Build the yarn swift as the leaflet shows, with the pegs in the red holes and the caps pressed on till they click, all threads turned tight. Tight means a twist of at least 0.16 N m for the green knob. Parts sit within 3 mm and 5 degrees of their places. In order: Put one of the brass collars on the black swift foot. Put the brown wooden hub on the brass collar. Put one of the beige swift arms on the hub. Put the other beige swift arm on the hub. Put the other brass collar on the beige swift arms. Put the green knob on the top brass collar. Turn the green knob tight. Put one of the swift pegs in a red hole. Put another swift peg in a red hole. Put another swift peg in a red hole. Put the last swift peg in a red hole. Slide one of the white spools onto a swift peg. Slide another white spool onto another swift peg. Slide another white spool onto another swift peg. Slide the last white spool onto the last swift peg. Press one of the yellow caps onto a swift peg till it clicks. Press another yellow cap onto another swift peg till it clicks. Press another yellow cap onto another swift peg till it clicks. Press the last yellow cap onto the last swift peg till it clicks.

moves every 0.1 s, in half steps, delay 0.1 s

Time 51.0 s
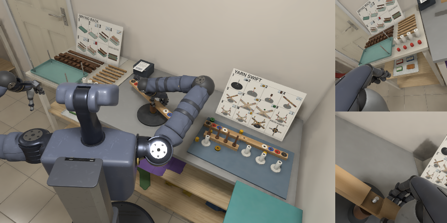C544 R501722495498600504577499564030t515523624i521568626m504569625r488568622l473564609e549645441 L356691455500600500500500400096t515512623i521394624m504394625r487393622l472396602e311672371

R500512500t501518495i499490497m500495498r500497499
R500506500t499500500i500499500m500499500r500499500
Rt500499500i500502500m500502500r500502500l500502500
Rt500498500i500503500m500503500r500503500l500503500
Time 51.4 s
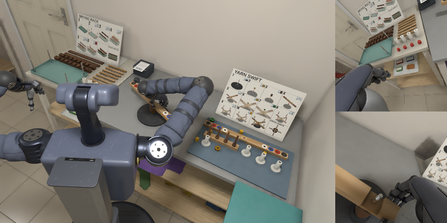C544 R501725495498600504577499564032t516522624i521568626m504569625r488568622l473564609e548646442 L356691455500600500500500400096t515512623i521394624m504394625r487393622l472396602e311672371

Rt500498500i500504500m500504500r500505500l500505500
Rt500493500i500507500m500507500r500508500l500511500
Ri500508500m500507500r500508500l500513500
Rl500511500
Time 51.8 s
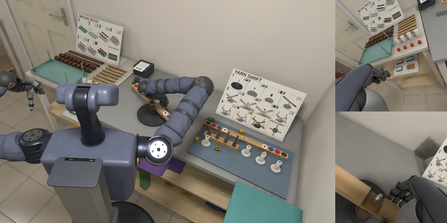C544 R501725495498600505577499564041t516518624i521574626m504574625r488574622l472571609e549646442 L356691455500600500500500400096t515512623i521394624m504394625r487393622l472396602e311672371

Rt500499500i500502500
R502494500
R502482498
R512466494
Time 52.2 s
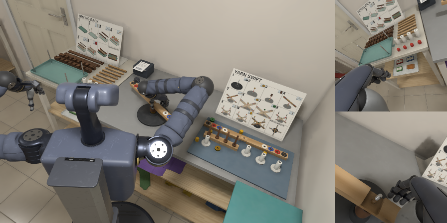C544 R501724495498600504577499564050t515514624i521579626m504579625r488579622l472581609e549646441 L356691455500600500500500400096t515512623i521394624m504394625r487393622l472396602e311672371

R530450489
R557446482500498500500t500499500i500501500m500502500r500502500l500502500
R585458475500494500500e577502429
R601476470500490500500r500501500
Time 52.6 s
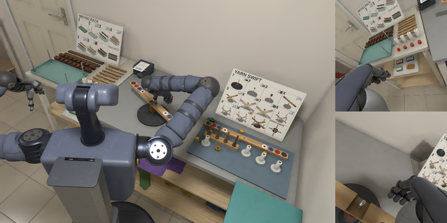C544 R508715493498600505576499565050t515514624i521579626m504579625r488580622l472582609e555642434 L356691455500600500500500400096t515512623i521394624m504394625r487393622l472396602e311672371

R607488468498490500500e580514407
R605498468498490498500e572522405
R603504468498490498500
R605508468498490498500
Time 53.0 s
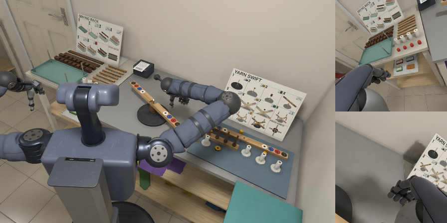C544 R530711486498600504571499570052t515513624i521580626m504580625r488581622l472583609e573646414 L356691455500600500500500400096t515512623i521394624m504394625r487393622l472396602e311672371

R607508468500492498500
R607510468500492498500
R605510468498492498500
R603510468498492498500
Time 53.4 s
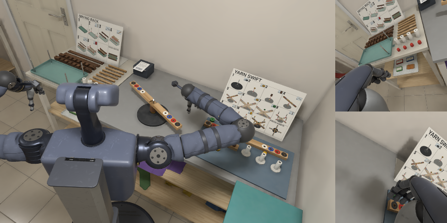C544 R550713480498600503567499574052t515513624i521580626m504580625r488581622l472583609e586663393 L356691455500600500500500400096t515512623i521394624m504394625r487393622l472396602e311672371

R605510468498492498500
R605512466498492498500e496598436
R605512466500490498500e490578442
R607510468500490498500e488562452
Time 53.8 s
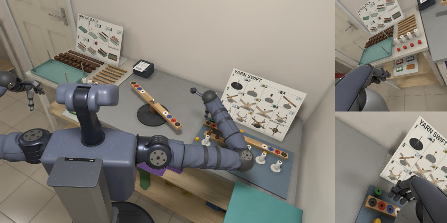C544 R576715472498600502561500579052t515513624i521580626m504580625r488581622l472583609e588686377 L356691455500600500500500400096t515512623i521394624m504394625r487393622l472396602e311672371

R605508468498492498500e487552467
R605508470498492498500e489538478
R605510468498492498500e491528482
R605514468498490498500e493518486
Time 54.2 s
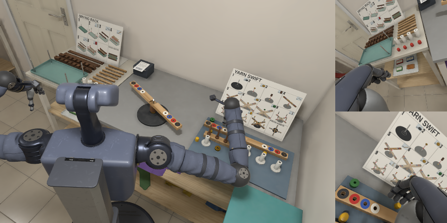C544 R600717466499600501556500583052t515513624i521580626m504580625r488581622l472583609e585697369 L356691455500600500500500400096t515512623i521394624m504394625r487393622l472396602e311672371

R603518468500490498500e496510494
R599530470500490498500e498504494
R593546472500492498500e498506498
R577558477500494498500
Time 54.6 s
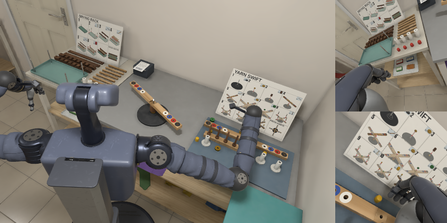C544 R622722459499600501549500587052t515513624i521580626m504580625r488581622l472583609e584700367 L356691455500600500500500400096t515512623i521394624m504394625r487393622l472396602e311672371

R553568484
R530562491
R512546496
R502524500
